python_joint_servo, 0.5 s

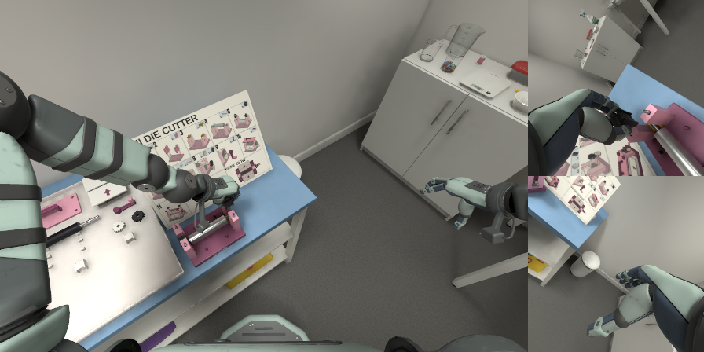R joints 139 105 58 119 71 1 -94, 389 -412 240, 2 -1 -100, 94 34 1, 81, tips 13 -10 103, 18 89 104, 4 90 105, -10 90 102. L joints 124 18 19 119 -4 18 -69, 462 99 151, 13 10 -99, -56 83 1, 20, tips 13 -23 104, 17 -57 105, 3 -56 106, -11 -51 102. Torso joints 840. Base. Head 0 55. Camera 126 -2 743, 58 0 -82, -1 -100 0
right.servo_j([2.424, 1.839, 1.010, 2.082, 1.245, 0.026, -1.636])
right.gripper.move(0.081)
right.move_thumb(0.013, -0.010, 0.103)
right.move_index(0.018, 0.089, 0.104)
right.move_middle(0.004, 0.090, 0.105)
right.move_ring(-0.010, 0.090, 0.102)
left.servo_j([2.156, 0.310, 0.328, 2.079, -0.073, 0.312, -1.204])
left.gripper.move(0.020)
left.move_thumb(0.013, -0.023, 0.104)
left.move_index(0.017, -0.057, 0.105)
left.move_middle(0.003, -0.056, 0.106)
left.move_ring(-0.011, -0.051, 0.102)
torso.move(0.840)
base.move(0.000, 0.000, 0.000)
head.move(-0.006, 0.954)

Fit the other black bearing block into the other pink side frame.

left.servo_j([2.123, 0.319, 0.319, 2.059, -0.102, 0.307, -1.243])
left.gripper.move(0.005)
left.move_thumb(0.014, -0.035, 0.101)
left.move_index(0.017, -0.048, 0.103)
left.move_middle(0.003, -0.052, 0.104)
left.move_ring(-0.011, -0.052, 0.102)
